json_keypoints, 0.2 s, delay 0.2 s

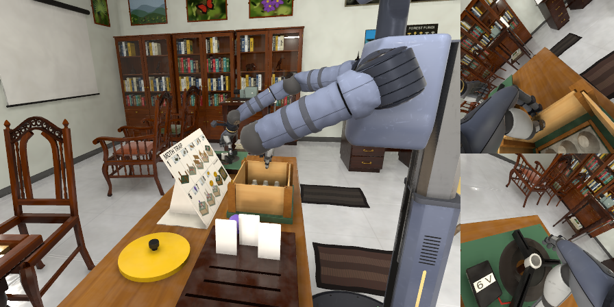R 699 -403 82, 0 1 -100, 64 -77 -1, 96, tips 15 -32 111, 21 125 111, 4 125 113, -12 126 109, -30 121 88. L 431 -228 92, 3 -5 -100, -17 98 -6, 1, tips 15 -38 125, 24 -54 125, 6 -55 125, -10 -43 56, -22 -42 51. Base. Camera 167 881 501, 35 -89 -30, -93 -36 -2
{"right": {"points": [699.0, -403.8, 202.0, 661.4, -358.6, 82.4, 735.9, -447.5, 81.7], "thumb": [14.9, -31.8, 111.2], "index": [21.1, 124.9, 111.3], "middle": [4.1, 124.9, 112.8], "ring": [-12.3, 125.9, 108.6], "little": [-29.6, 121.2, 88.0]}, "left": {"points": [427.2, -221.7, 211.6, 429.0, -217.3, 91.2, 432.7, -238.4, 92.4], "thumb": [14.8, -38.1, 124.6], "index": [23.7, -54.1, 125.0], "middle": [5.8, -54.9, 125.1], "ring": [-10.2, -42.8, 55.6], "little": [-21.9, -41.8, 50.5]}, "base": [0.0, 0.0, 0.000]}

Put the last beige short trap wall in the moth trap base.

{"right": {"points": [697.3, -402.4, 182.0, 659.7, -357.2, 62.4, 734.2, -446.1, 61.6], "thumb": [15.1, -31.6, 110.5], "index": [21.1, 125.1, 111.2], "middle": [4.0, 125.6, 113.3], "ring": [-12.4, 125.6, 108.7], "little": [-28.9, 120.9, 87.6]}, "left": {"points": [427.4, -220.7, 210.5, 428.8, -214.8, 90.0, 432.9, -238.3, 91.3], "thumb": [14.8, -36.0, 124.6], "index": [23.6, -56.3, 125.0], "middle": [5.9, -57.1, 125.2], "ring": [-10.5, -42.2, 56.2], "little": [-21.5, -41.8, 50.5]}, "base": [-0.1, 0.0, 0.000]}
